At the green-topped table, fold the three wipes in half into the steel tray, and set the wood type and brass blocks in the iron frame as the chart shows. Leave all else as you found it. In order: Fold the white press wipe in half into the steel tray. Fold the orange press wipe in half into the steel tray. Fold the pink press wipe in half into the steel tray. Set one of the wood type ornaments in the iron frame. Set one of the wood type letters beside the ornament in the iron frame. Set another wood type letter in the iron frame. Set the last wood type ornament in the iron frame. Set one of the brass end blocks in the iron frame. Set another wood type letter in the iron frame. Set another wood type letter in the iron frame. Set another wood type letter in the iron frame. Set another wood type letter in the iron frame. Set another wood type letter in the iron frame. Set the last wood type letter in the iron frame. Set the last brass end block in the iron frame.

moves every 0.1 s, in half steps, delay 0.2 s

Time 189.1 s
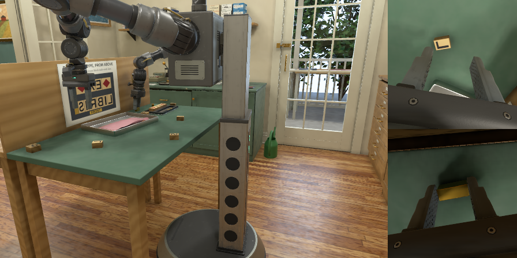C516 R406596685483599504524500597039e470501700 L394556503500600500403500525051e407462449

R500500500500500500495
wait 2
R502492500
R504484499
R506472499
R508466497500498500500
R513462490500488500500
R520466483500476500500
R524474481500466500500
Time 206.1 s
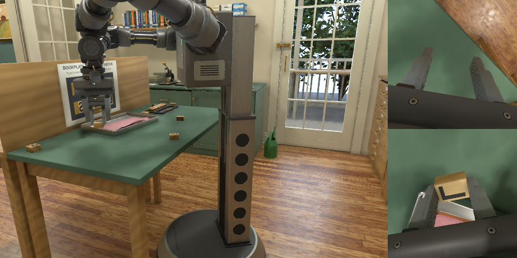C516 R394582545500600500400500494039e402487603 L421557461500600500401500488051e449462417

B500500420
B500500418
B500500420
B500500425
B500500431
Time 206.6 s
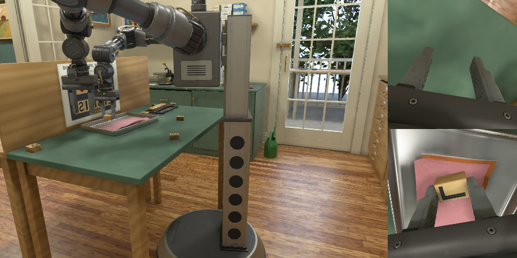C516 R397582580500600500402500522039e421487634 L399557492500600500401500516051e414462442

B500500439
L502500498 B500500449
B500500460
B500500471
R500498498 L499500496 B500500485
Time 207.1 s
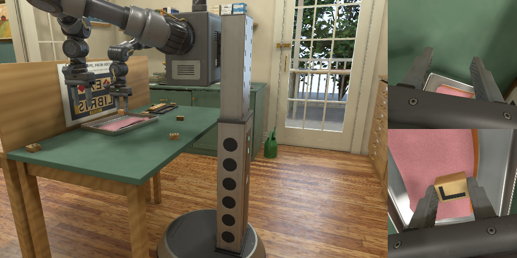C516 R407582607500600500410500543039e440487653 L389556520500600500407500537051e394462466

R497498496 L501500494
hold
R499500496
hold
hold
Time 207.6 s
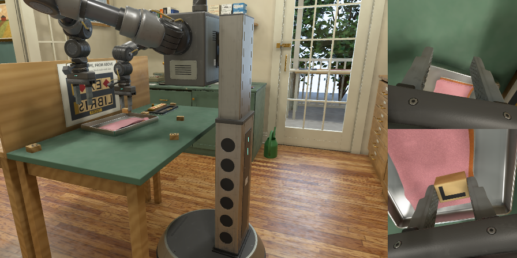C516 R408582611500600500411500546039e442487654 L388557524500600500409500541051e392462469

hold
hold
R502500502
R510500515
R521500534
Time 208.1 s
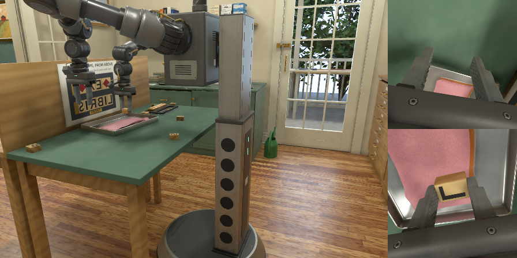C516 R409582610500600500411500546039e442487654 L388557524500600500409500541051e392462469

R534498556500498500500
R546498573500496500497
R551498580500496500497
R551500582500498498497
R551498580500498498497e550488570
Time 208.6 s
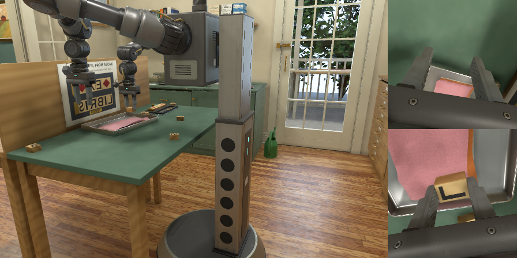C516 R416582622499600500411499545039e449487668 L388557524500600500409500541051e392462469

R551500582500498498500
R553498582500496500500
R553500582
R551498582500496500500
R551498582
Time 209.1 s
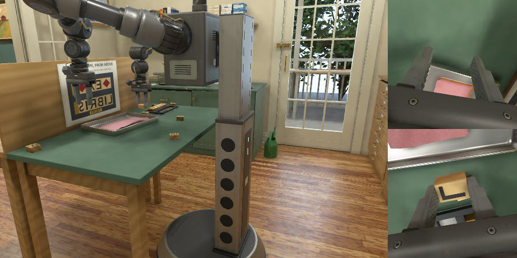C516 R428582641500600500410500543039e463485686 L388557524500600500409500541051e392462469

R551498582e572490557
R551500580502498500500
R551500582502496500500
R551498580
R551498582500498498500
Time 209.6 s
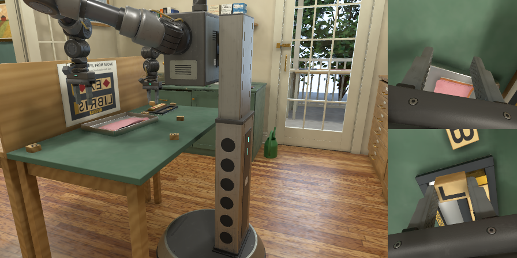C516 R440581661500600500409499541039e481484699 L388557524500600500409500541051e392462469

R551498582500496498500
R551500580e583496535
R549500578e576496528
R544504573500498500500e567500521
R537508566
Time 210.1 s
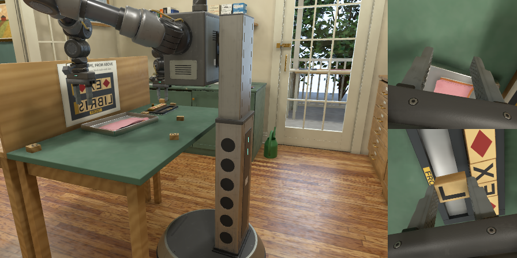C516 R453581681500600500407500538039e501484708 L388557524500600500409500541051e392462469

R529518555
R522520545
R514520532
R509514523
R504508512
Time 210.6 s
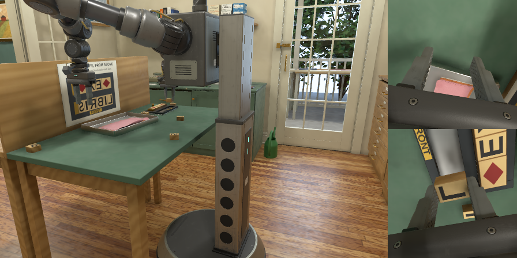C516 R461585695500600500407500537039e511486711 L388556524500600500409500541051e392462469

hold
hold
hold
R500504498
R500510498
R500516500
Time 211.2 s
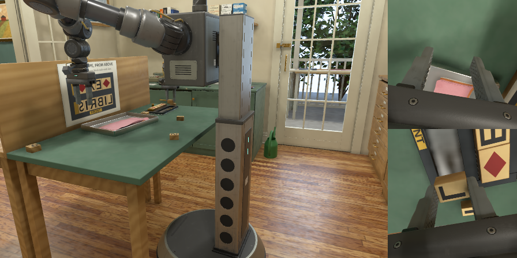C516 R461586697500600500407500537039e512487711 L388557524500600500409500541051e392462469

R500518500
R502518500
R502516500
R500514500e504516503
R500512500e504522501
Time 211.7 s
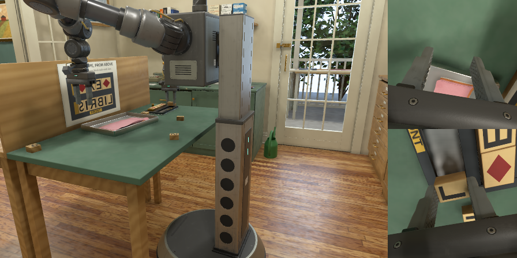C516 R462590697500600500407500537039e511489711 L388557524500600500409500541051e392462469

R500514500e503516504
R500512500
R500508500
R502504502
hold
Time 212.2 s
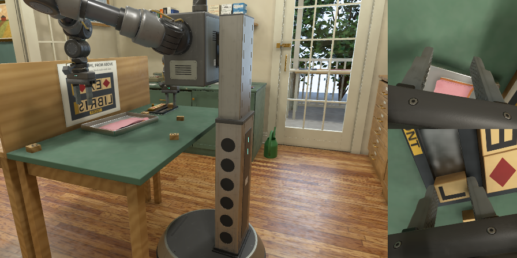C516 R461593697500600500407500537039e511492711 L388557524500600500409500541051e392462469

R503502504
R500502502
R500504502
hold
R500502500
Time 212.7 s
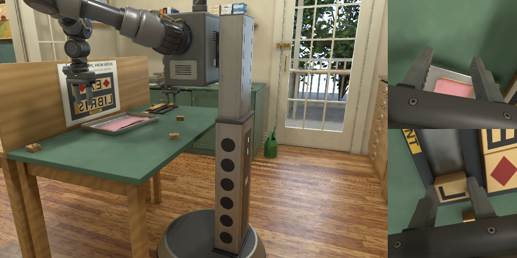C516 R462594697500600500407500537039e511493711 L388557524500600500409500541051e392462469

hold
hold
R500500500500500500510
hold
hold
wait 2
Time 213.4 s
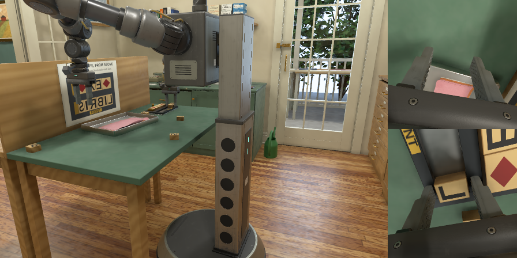C516 R462594697500600500407500537049e511493711 L388557524500600500409500541051e392462469

hold
R502490500
R500480500
R500466502
R501460510500500500503
R502468530500502500500
R503482550500504500505
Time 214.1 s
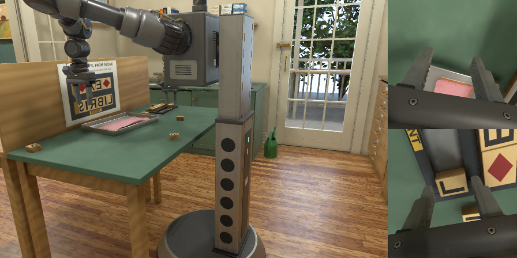C516 R462589698500600500407500537049e513490712 L388557524500600500409500541051e392462469

R503494564500504500500
R503500568500504500500
R504508558500504500500
R504516544500504500500
R501524524
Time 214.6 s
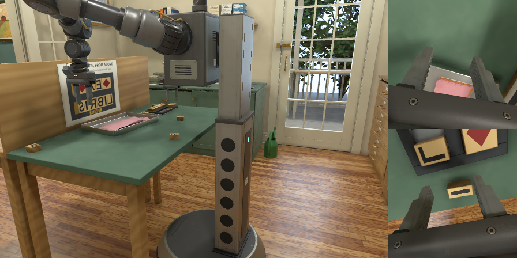C516 R462587712500600500408500540054e516490712 L388557524500600500409500541051e392462469

R499526510
R500528502e490504497
R500526500e490504499
R500520500e494510501
R502516500e496510503
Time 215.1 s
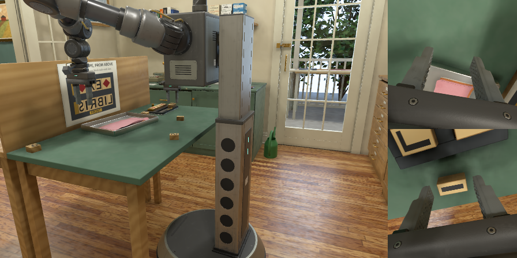C516 R463593715500600500409500541054e514492712 L388557524500600500409500541051e392462469

hold
R500504500
hold
hold
hold
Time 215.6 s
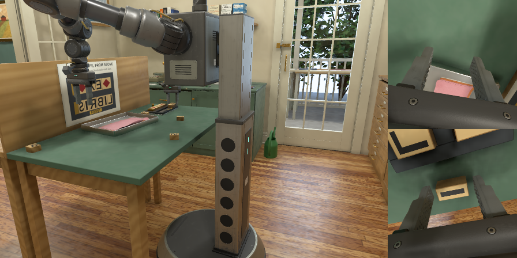C516 R463596715500600500409500541054e514493712 L388557524500600500409500541051e392462469

R500498500500500500497
R500500500500500500497
hold
R500500500500500500497
hold
R500498500500500500497
